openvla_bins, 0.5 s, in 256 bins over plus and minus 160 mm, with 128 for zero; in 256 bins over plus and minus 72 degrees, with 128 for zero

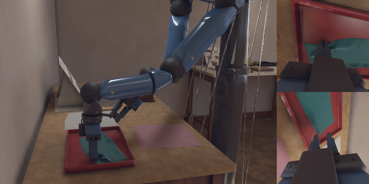R -99 105 1101, -63 77 4, -74 -59 -33, 24. L -157 219 921, -1 97 24, -22 -24 95, 2. Base. Camera 460, 1 -97 -24

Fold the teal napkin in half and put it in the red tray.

128 128 128 128 128 128 66 128 128 126 128 128 128 115 128 128 128
